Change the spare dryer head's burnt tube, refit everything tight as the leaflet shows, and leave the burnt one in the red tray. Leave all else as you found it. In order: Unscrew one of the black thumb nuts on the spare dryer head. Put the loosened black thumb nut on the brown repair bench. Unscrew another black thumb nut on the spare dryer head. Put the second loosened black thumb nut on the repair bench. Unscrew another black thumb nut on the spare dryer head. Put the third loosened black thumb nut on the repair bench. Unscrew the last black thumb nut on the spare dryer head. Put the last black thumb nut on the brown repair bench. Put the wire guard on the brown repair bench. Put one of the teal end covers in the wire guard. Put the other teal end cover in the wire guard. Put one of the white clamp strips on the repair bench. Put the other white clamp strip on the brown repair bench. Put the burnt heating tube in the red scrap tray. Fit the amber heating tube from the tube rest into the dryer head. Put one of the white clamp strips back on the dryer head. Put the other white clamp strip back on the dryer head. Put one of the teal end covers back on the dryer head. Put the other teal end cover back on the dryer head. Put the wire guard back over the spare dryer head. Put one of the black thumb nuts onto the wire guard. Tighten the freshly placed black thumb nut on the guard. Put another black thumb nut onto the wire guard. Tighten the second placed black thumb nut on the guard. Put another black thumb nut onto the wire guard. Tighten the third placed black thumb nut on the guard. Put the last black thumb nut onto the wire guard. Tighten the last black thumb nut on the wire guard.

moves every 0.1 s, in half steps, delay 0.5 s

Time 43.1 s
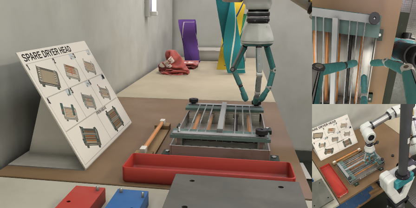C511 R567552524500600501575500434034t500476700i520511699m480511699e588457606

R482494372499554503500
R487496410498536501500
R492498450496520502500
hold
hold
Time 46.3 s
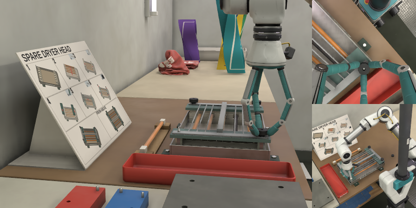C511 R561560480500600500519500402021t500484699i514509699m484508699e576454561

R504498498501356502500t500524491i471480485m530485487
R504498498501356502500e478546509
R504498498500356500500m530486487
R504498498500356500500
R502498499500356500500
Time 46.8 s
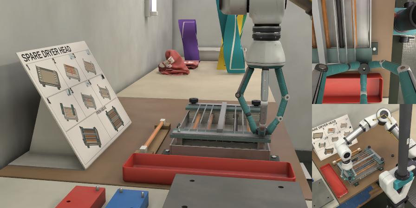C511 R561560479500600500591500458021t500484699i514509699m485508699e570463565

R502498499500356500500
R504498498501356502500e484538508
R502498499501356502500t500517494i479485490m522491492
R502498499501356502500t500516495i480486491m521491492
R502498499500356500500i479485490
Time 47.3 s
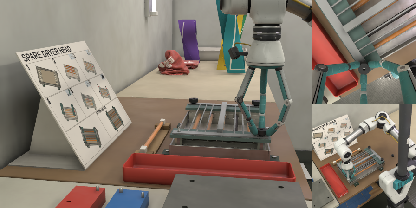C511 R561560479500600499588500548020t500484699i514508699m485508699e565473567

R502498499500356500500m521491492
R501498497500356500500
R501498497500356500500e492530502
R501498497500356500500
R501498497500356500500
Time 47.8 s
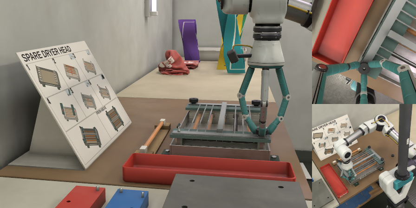C511 R561560479500600500504500600021t500484699i515508699m485508699e563481568

R501498497500356500500t500519493i475484488m524489490
R501498497500356500500t500517494i477485490m521490492
R501498497500356500500t500518494i477485489m522490491
R501498497500356500500t500516495i478486490m521491492
R503498496501356502500t500518494i477485489m523490491
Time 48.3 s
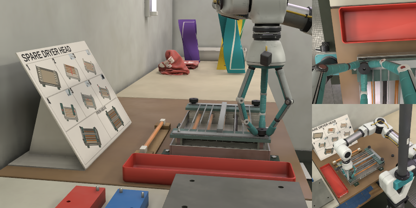C511 R561560479500600500416500554021t500484699i515508699m485509699e561488568

R503498496500362500500t500520493i474483488m525488490e497514499
R503498496500400500500t500522492i471481486m528486488
Rt500523492i469481485m530485487
hold
Rt500523491m530486487
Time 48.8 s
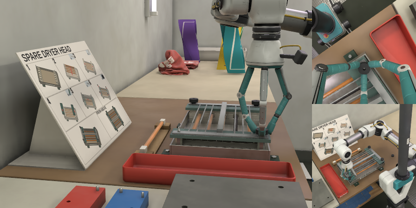C511 R561560480500600500410500455021t500484699i515508699m485509699e560493568

hold
hold
R503498496500506500500t500512496i484489493m516493494
R503498496500518500500t500500501i500499500m500499500
R503498496500548500500t500499500i501500500m499500500
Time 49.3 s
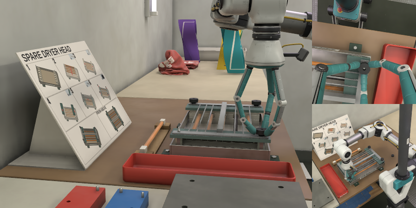C511 R561560480500600500446500416020t500484699i514508699m485508699e559494568

R503498496501582502500t500499500i501501500m499500500
R501498497501610502500t500499499i501501500m499501500
R501498497500628500500t500498500i502502500m498501500
R501498497500638500500t500497500i502502500m497501500
R502498499500642500500m499501500
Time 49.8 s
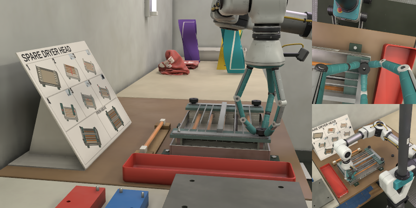C511 R561560479500600500441500419023t500482699i516508699m484509699e559494568

R502498499500644500500t500498500i502501500m499501500
R502498499500644500500t500499500e506474504
R501498497500644500500t500499500m499501500
R502500499500642500500
R501500497500642500500
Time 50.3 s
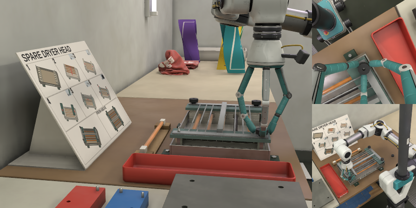C511 R561560479500600500401500488030t500479699i518511699m481510699e560490568

R502500499500642500500e510466502
R501498497500644500500
R501498497500644500500
R501498497500644500500
R501498497500642500500
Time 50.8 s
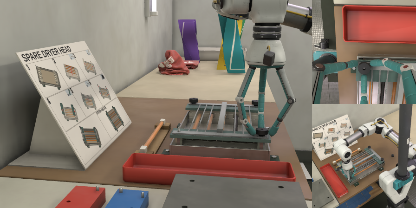C511 R561560479500600500439500579033t500477699i520511699m480512699e562485568

R504498498500642500500
R504498498500642500500
R502498499500644500500
R501498497500644500500e519456493
R501498497500644500500
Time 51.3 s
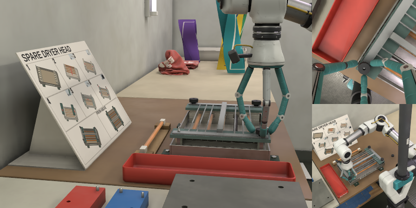C511 R561560479500600500536500593033t500477699i520511699m480512699e564477568

R501500497502642499500
R501500497502642499500
R501498497500642500500
R501498497500644500500
R504498498500636500500
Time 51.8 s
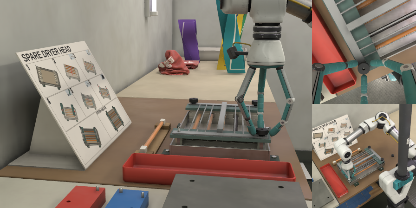C511 R561560479500600500599500517033t500477699i520511699m480512699e568468566

R502498499500598500500
hold
R501498497500520500500
hold
hold
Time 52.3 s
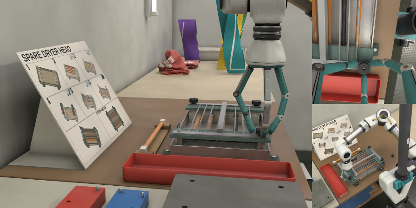C511 R561560479500600500566500424033t500477699i520511699m480512699e573459563

hold
R502500499500498500500t500504500i496498500m503498500
R502500499500494500500
R502498499500486500500t500504500i496498500m503498500
R501498497500476500500t500504500i496498500m503498500
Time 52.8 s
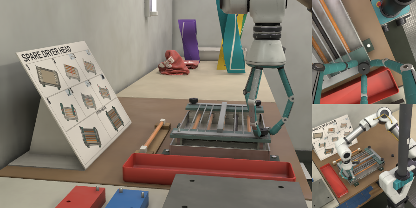C511 R561560479500600500537500407033t500477699i520511699m480512699e574456562

R501498497500452500500m503498500
R501498497500426500500t500501500i499499500m501500500
R501498497500396500500t500506498i493495497m507497498e480534513
R501500497500376500500t500511496i486491494m513493495
R501498497501364502500t500514495i483489493m517491494
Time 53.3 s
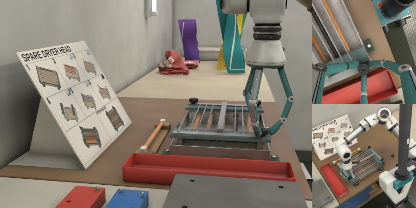C511 R561560479500600500544500410025t500481699i516510700m483510699e574457562

R503498496501360502500m517491494
R503498496500358500500
R503498496500358500500
R503498496500356500500t500512496
R503498496500356500500
